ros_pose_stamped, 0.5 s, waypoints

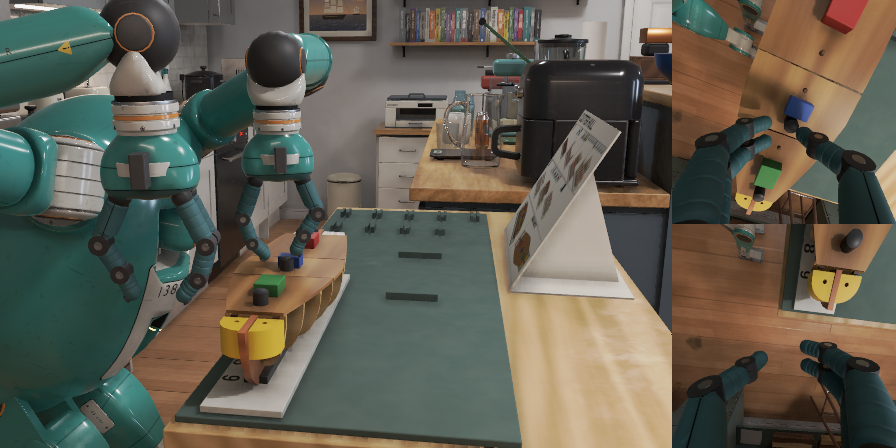R 318 -478 166, 1 1 -100, 98 17 2, 35, tips 0 -27 146, 12 25 146, -12 26 146. L 374 -218 139, 0 0 -100, 95 32 0, 26, tips 0 22 145, 12 -21 147, -12 -21 147. Base. Camera 597 -1119 384, -16 96 -23, 99 16 0
right_pose: {position: {x: 0.3179, y: -0.4778, z: 0.1660}, orientation: {x: 0.643, y: 0.766, z: 0.008, w: 0.003}}
right_gripper: {position: 0.0349}
right_thumb: {thumb_x: 0.0000, thumb_y: -0.0266, thumb_z: 0.1457}
right_index: {index_x: 0.0115, index_y: 0.0251, index_z: 0.1461}
right_middle: {middle_x: -0.0115, middle_y: 0.0257, middle_z: 0.1464}
left_pose: {position: {x: 0.3736, y: -0.2181, z: 0.1388}, orientation: {x: 0.582, y: 0.813, z: -0.002, w: 0.001}}
left_gripper: {position: 0.0257}
left_thumb: {thumb_x: 0.0000, thumb_y: 0.0218, thumb_z: 0.1454}
left_index: {index_x: 0.0115, index_y: -0.0212, index_z: 0.1470}
left_middle: {middle_x: -0.0115, middle_y: -0.0209, middle_z: 0.1468}
base: {forward: 0.0000, left: 0.0000, turn_left: 0.000}

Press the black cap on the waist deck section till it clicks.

right_pose: {position: {x: 0.3176, y: -0.4788, z: 0.1667}, orientation: {x: 0.643, y: 0.766, z: 0.008, w: 0.003}}
right_gripper: {position: 0.0351}
right_thumb: {thumb_x: 0.0000, thumb_y: -0.0265, thumb_z: 0.1457}
right_index: {index_x: 0.0115, index_y: 0.0252, index_z: 0.1461}
right_middle: {middle_x: -0.0115, middle_y: 0.0258, middle_z: 0.1463}
left_pose: {position: {x: 0.3618, y: -0.2200, z: 0.1268}, orientation: {x: 0.582, y: 0.813, z: -0.003, w: 0.003}}
left_gripper: {position: 0.0248}
left_thumb: {thumb_x: 0.0000, thumb_y: 0.0214, thumb_z: 0.1453}
left_index: {index_x: 0.0115, index_y: -0.0215, index_z: 0.1470}
left_middle: {middle_x: -0.0115, middle_y: -0.0212, middle_z: 0.1469}
base: {forward: 0.0000, left: -0.0004, turn_left: 0.000}
